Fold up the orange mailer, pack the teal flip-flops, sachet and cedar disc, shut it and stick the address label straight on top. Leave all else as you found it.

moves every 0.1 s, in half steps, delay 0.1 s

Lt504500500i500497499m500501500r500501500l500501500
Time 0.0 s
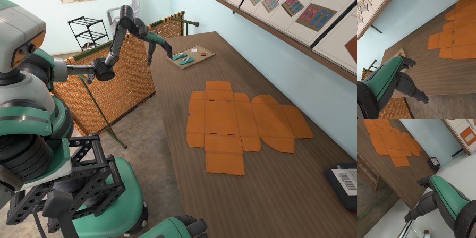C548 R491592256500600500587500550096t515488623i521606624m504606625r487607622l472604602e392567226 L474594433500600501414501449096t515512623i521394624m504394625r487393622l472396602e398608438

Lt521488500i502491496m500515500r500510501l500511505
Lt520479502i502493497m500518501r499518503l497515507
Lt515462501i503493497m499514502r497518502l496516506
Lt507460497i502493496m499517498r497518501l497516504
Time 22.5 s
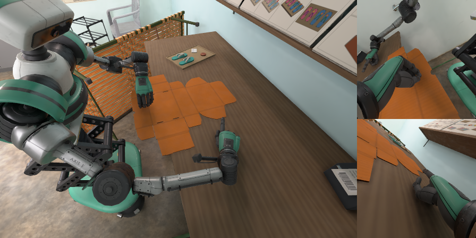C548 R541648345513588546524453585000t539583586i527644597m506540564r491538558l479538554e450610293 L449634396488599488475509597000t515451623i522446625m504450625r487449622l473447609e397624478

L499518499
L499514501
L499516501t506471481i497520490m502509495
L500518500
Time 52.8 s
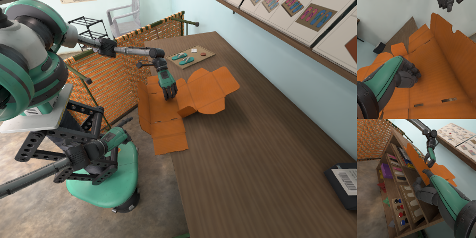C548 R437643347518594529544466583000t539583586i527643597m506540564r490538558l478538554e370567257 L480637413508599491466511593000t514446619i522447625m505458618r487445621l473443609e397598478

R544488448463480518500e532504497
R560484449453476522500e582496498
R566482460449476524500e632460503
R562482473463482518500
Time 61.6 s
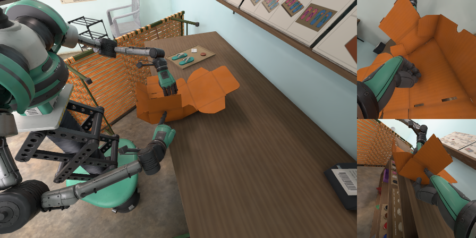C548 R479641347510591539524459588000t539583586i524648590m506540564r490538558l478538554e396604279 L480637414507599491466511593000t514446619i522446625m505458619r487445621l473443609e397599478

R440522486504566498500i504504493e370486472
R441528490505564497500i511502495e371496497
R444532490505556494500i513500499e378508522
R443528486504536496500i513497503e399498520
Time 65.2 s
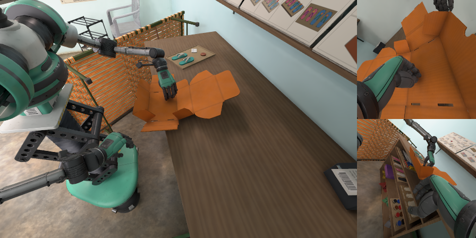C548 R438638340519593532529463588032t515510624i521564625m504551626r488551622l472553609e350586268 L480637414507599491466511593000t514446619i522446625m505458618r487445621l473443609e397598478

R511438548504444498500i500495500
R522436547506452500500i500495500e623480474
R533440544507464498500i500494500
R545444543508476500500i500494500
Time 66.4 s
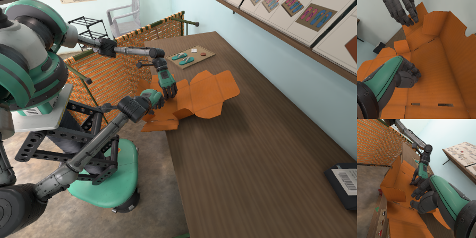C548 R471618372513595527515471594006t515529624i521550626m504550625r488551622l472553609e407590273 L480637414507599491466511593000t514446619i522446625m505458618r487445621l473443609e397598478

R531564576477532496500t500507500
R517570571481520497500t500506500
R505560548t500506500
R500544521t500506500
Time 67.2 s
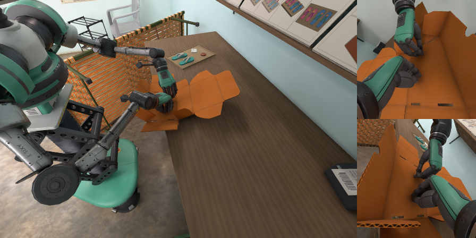C548 R477639388517598508533486593000t514543624i521551626m504549625r488551622l472553609e417602291 L480637414507599491466511593000t514446619i522446625m505458618r487445621l473443609e397598478

R503522500500496500500 L501506499501496501500
R507522498499490501500t507533479 L500506497500490503500
R514524496496486502500i498479489 L500506497499484501500
R519522493496484502500 L501506499500482500500
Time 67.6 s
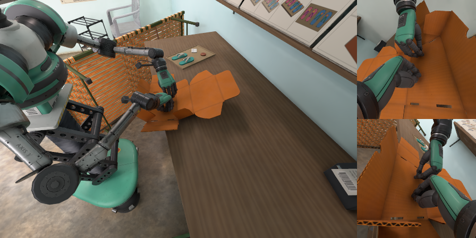C548 R477639389517598511528485595000t513547622i521549625m503549624r488551622l472553609e417602291 L479637414507599491461511592000t514446619i522446625m505458619r487445621l473443609e396599479

R525522493497482500500 L503506500501482501500
R527524494497482500500 L503506500501482501500
R524524494497484500500 L504506498500482500500
R521522495497486500500 L504506498499484501500
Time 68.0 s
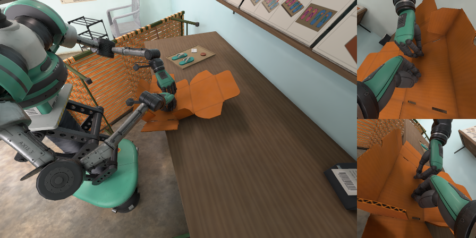C548 R480639389515598513516485598000t513548621i521548625m503549624r488551622l472553609e420601293 L479637413509599492450511586000t514446619i522446625m505458619r487445621l473443609e394599480

hold
hold
hold
L503488503t501518505i499496500m499488506r500497500l500496500
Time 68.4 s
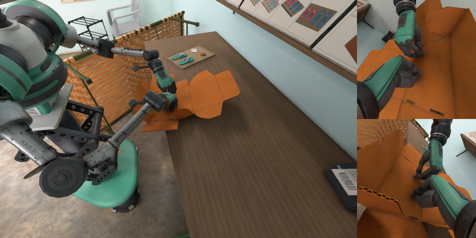C548 R482639389515598513511485598000t513548621i521549625m503549624r488551622l472553609e422600295 L479637413509599492445511583000t514446619i522446625m505458619r487445621l473443609e393600480

L503472505501498501500t501524505i500491500m499483506r500491500l500492500
L503462511t501529505i500486500m499477506r501491500l500489500
R507522495497500497500 L503464521501498501500t499528505r500490500l500490500
R503524497495504493500 L500470551503486508500t499512501i499493500m500486502r500492500l500492500
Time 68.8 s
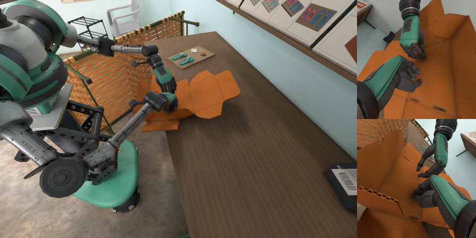C548 R482639388515598513511485598000t513548621i521549625m503549624r488551622l472553609e422600294 L478631415508599493444510582017t515469624i522434625m504440624r488436621l473434609e393598482

R497524497495508488500 L497480581507474517500
R494524497495510485500t508531481 L495488595510468519500
R493524499495512485500 L494492597511464521500
R493524499495512485500 L494494597513464522500
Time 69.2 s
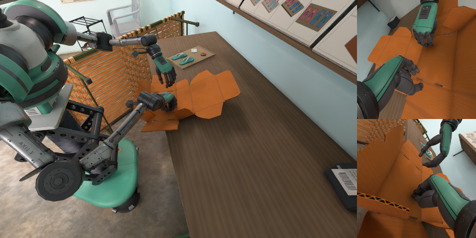C548 R482639389525596511515485598000t512548621i521548625m503549624r488551622l472553609e420600293 L477627433498600499429499570032t515476624i521430625m504430625r487430621l473428609e390594488

R490524499495510485500 L494494597513464522500e489468528
R489524501494510486500 L494494597511464521500
R489524501495510488500 L494494597512464519500
R489524501 L495494598514466518500
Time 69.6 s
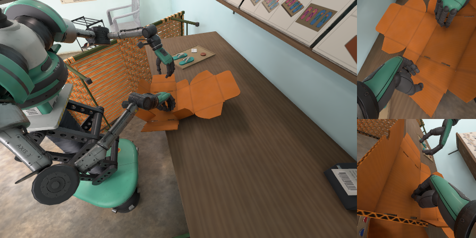C548 R481639389538592506521485597000t512548621i521548624m503549624r488551622l472553609e416602291 L474625454482598504414482547032t515476624i521430625m504430625r487430621l473428609e387588494

R492522500497502500500 L494494591514468518500
L496496555508480512500
R493522499 L498498520
L501500501
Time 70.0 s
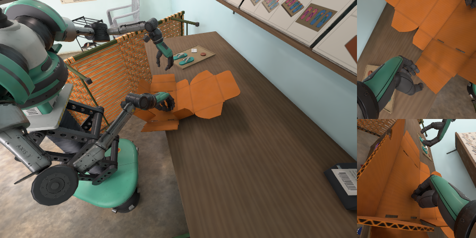C548 R481639389541591505522485596000t512548621i521548624m503549624r488551622l472553609e415604291 L472624469471596507409470529032t515476624i521430625m504430625r487430621l473428609e386584497

hold
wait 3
L503502500
hold
hold
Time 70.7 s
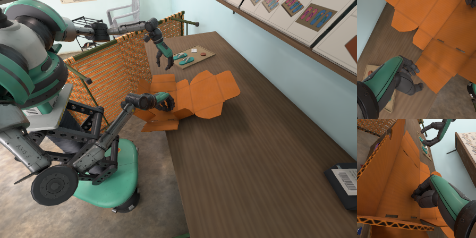C548 R481639389541591505522485596000t512548621i521548625m503549624r488551622l472553609e415603291 L473624469471595507409470529032t515476624i521430625m504430625r487430621l473428609e386584497

hold
Lt515487500i500486500m500508501r499508502l498510501
Lt517472493i500483501m500516494r500516495l501515498
Lt515463482i500483500m501516493r501516494l502514497
Lt509464477i502483498m501515492r502515493l505513496
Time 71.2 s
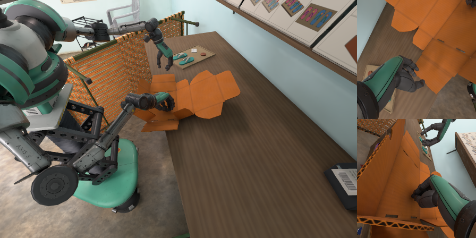C548 R481639389541591505522485596000t512548621i521548625m503549624r488551622l472553609e415603291 L473624469471596507409470529021t527464624i521418626m504438625r487438621l471437609e386584497

Lt504469472i503483497m501514491r502514492l505512495
Lt501478477i502483496m500513490r502513491l505512494
Li502483494m501512489r501513490l504511493
Lt500495494i501483494m500511489r502511489l504511492
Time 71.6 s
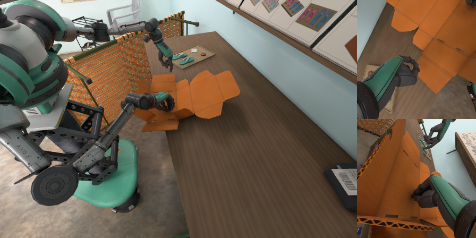C548 R481639389541591505522485596000t512548621i521548625m503549624r488551622l472553609e415604291 L473624469471596507409470529000t535422593i523397623m505458612r489457610l478453603e386584497

Lt500499500i501484493m500510488r502510489l505510491
Lt503501499i501485491m500509487r501509488l506508491
Lt506500497i501489492m500506489r501508488l507504492
Li501489492m500503492r500507488l506502493
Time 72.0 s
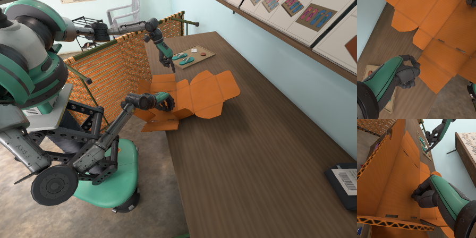C548 R481639389541591505522485596000t512548621i521548625m503549624r488551622l472553609e415604291 L473624469471596507409470529000t536416587i525376614m505471597r492471596l481468591e386584497

Li501489490m500500494r500504490l505502494
Lt499500501i501491492m500499495r500502492l505501494
Li501495494m500499495r500500494l505501494
Li501495494m500499495r500499495l504500495
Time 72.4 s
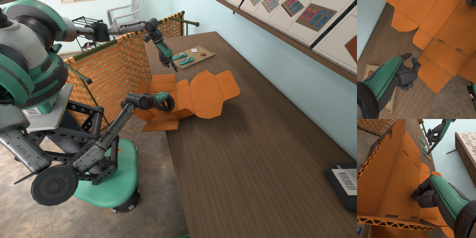C548 R481639389541591505522485596000t512548621i521548625m503549624r488551622l472553609e415604291 L473624469471596507409470529000t541416585i526363604m505473587r492477583l482472585e386584497

Lt499500500i501495494m500499495r499499495l504500495
Lm500498495r499499495l503500495
Li501495494m500498495r499498495l503500495
Li500495494m500498495r499498496l502500495
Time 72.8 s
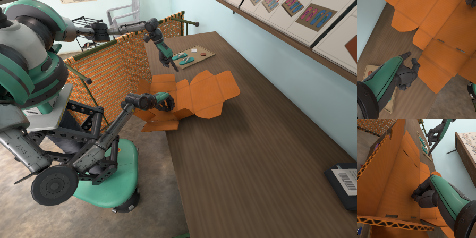C548 R481639389541591505522485596000t512548621i521548625m503549624r488551622l472553609e415604291 L473624469471596507409470529000t539416586i527359600m505472580r492476576l482472579e386584497

Li500496495m500498495r499498496l502500495
Li500498497m500498495r499497496l502500495
Li500501500m500497496r500497496l502499495
Li500502502m500497496r500497496l502499495
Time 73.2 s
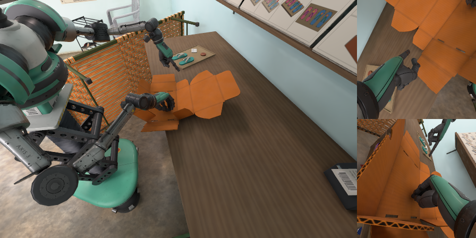C548 R481639389541591505522485596000t512548621i521548625m503549624r488551622l472553609e415604291 L473624469471596507409470529000t539416586i527354595m505469573r492473570l482473574e386584497

L501502501m500497497r499497496l501499496
L504520501m500497496r499497497l501499496
L508542500500502500500m500497497r499497497l501499496
L507548498m500497496r499497497l501498496
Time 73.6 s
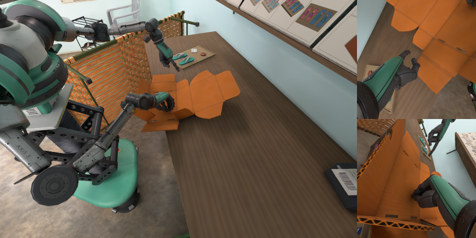C548 R481639389541591505522485596000t512548621i521548625m503549624r488551622l472553609e415603291 L473625469471595507409470529000t539416586i527356596m505465568r491469564l482471568e386584496

L506544500m500496497r499497497l501498496
L503536500r499496497l501498496
L497532500l500498496
L492518500l500498496
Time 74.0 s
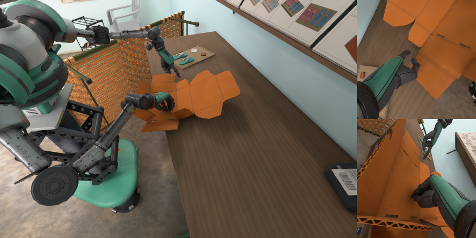C548 R481639389541591505522485596000t512548621i521548625m503549624r488551622l472553609e415604291 L474635469471595507409470530000t539416586i527356596m505460564r490464560l481469563e386587495

L484506499l500498497
L483502498l500498497
L483500498l500497497
L482500500500498500500l500497497
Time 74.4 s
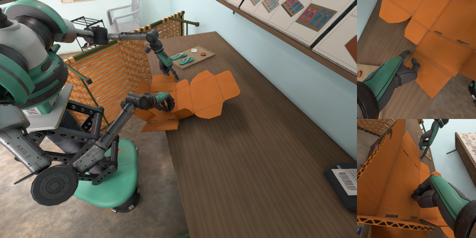C548 R481639389541591505522485596000t512548621i521548625m503549624r488551622l472553609e415603291 L471637469471596508409470530000t539416586i527356596m505460564r490463559l480467559e383588496

L476500497500494500500l500497497
L473500497499490501500l499497498
L470500495500488503500i500501501
L468502493501488501500l500499499
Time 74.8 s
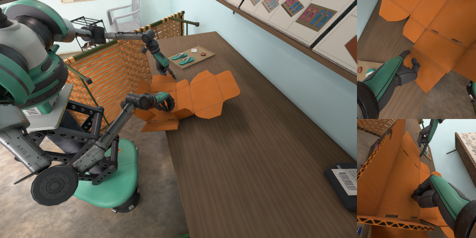C548 R481639389541591505522485596000t512548621i521548625m503549624r488551622l472553609e415603291 L466637468471596506408471526000t539416586i527356596m505460564r490463559l479463555e378587498

L468502493500488500500
L471500496499490501500i500502502
L477500496500492503500i500502503
L499494499
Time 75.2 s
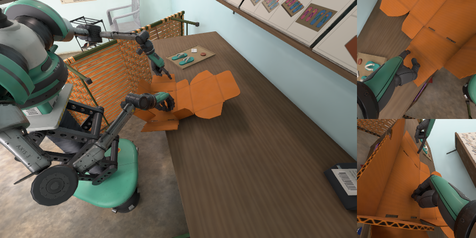C548 R481639389541591505522485596000t512548621i521548625m503549624r488551622l472553609e415604291 L459637467471596504406471518000t539416586i527357596m505460564r490463559l479462554e372586501

L519486503499498501500
L527474506i500501500
L527468506i500499499
L516478503i500498498
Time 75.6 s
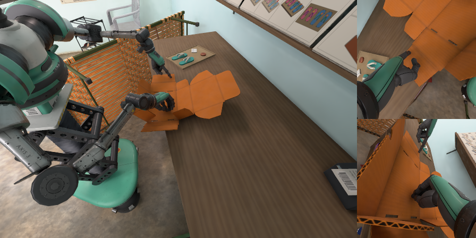C548 R481639389541591505522485596000t512548621i521548624m503549624r488551622l472553609e415604291 L461634467470595503406470516000t539416586i527358599m505460564r490463559l479462554e374586501

L507492501
hold
Li500500499
L504502501
